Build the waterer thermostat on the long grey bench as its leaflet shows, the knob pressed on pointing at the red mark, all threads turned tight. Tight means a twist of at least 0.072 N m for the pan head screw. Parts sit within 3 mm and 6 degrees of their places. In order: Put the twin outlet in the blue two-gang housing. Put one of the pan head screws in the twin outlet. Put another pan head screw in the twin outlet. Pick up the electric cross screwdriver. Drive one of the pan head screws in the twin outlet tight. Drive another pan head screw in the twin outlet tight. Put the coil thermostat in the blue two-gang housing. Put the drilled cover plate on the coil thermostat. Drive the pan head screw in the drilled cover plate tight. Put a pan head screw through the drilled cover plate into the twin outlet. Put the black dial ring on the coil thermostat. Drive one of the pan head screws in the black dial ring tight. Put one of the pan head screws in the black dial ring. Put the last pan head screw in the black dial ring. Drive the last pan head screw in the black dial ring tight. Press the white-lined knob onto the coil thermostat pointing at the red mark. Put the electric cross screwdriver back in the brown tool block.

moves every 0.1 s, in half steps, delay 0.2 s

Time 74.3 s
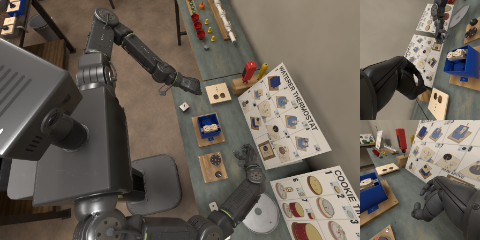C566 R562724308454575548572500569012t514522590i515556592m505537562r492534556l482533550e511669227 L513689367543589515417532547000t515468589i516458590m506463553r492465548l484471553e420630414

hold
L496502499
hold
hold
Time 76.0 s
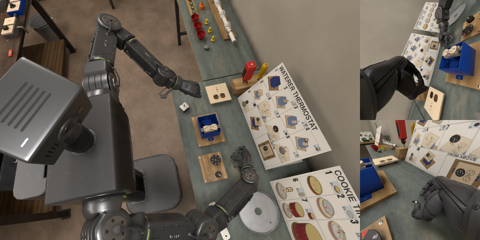C566 R560738309454574548572500569012t514522590i515556592m505537562r492534556l482533550e509679231 L513696367543589515417532547000t515468589i516458590m506463553r492465548l484471553e420635414

R496506501
hold
R496506499501500503500
hold
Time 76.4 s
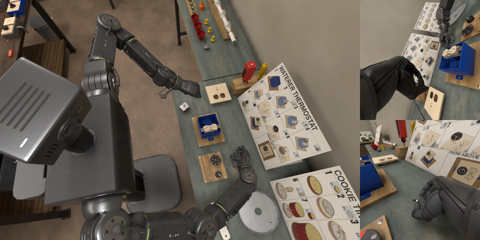C566 R560740310454575548572499569012t514522590i515556592m505537562r492534556l482533550e508679232 L513696367543589515418532547000t515468589i516458590m506463553r492465548l484471553e420635414

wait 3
R494504498
hold
Rl499501501
hold
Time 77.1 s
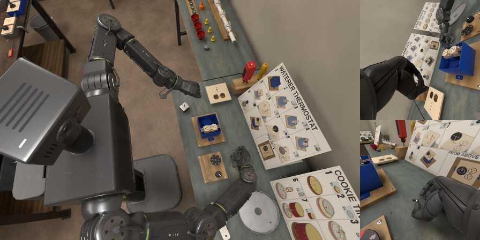C566 R560740310455575548572499569012t514522590i515556592m505537562r492534556l483532550e508679233 L513696367543589515417532547000t515468589i516458590m506463553r492465548l484471553e420635414

hold
Rt500505500i500495500
hold
Ri500495500
Ri501495500
Ri501495500
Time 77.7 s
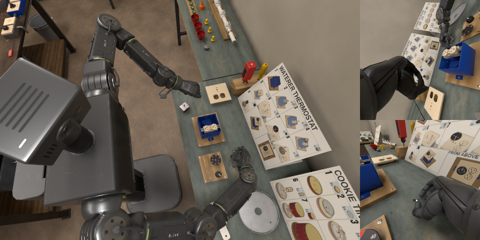C566 R560740310455575548572499569006t514526590i515553592m505537562r492534556l482533550e508679232 L513696367543589515418532547000t515468589i516458590m506463553r492465548l484471553e420635414

Rt500501500i501494499
Rt500502500i500494499
Rt500503500i500495499
Rt500504500
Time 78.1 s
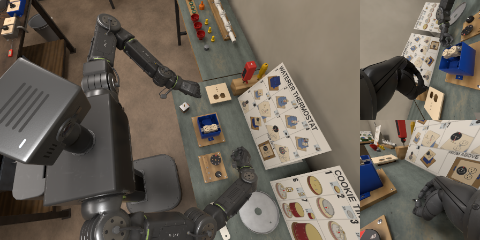C566 R560740310455575548572499569001t514528590i516547592m505537562r492534556l482533550e508679232 L513696367543589515418532547000t515468589i516458590m506463553r492465548l484471553e420635414

Rt500504500i500498500
Rt500504500
Rt500504500
Rt500504500
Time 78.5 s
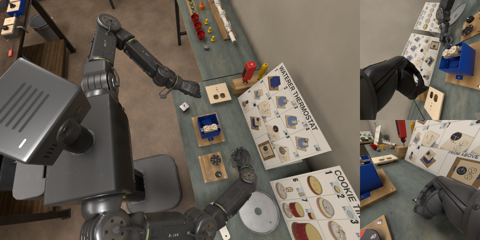C566 R560740310455575548572499569000t514532591i516543591m505537562r492534556l482533550e508679232 L513696367543589515418532547000t515468589i516458590m506463553r492465548l484471553e420635414

Rt500501499i500498499l500499500
Rt501503497i501495497m500500498r500500498l500500499
Rt501503497m500500497l500500498
Rr500500497
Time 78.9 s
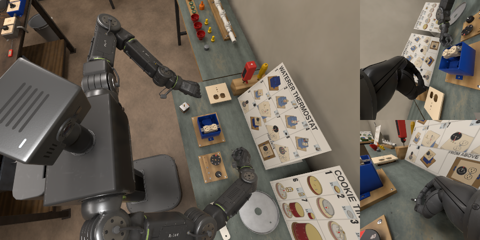C566 R560740310455575548572499569000t514534591i516543592m505537562r492534556l482533550e508679232 L513696367543589515418532547000t515468589i516458590m506463553r492465548l484471553e420635414

Rm500500497l500500498
Rt500503499i500497499m500500497r500500498l500500498
Rr500500498
Rr500501498l500501499
